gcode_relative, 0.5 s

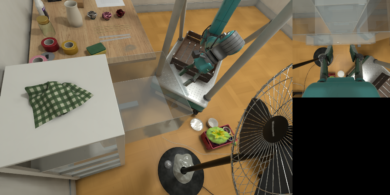R 766 -33 849, 43 -42 -80, -70 -71 0, 51. Camera 1266 -48 1392, -50 -14 -86, -46 88 12

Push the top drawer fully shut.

G91 G1 X77.5 Y-76.4 Z-0.1 A0.0 B0.0 C0.0 S50.4
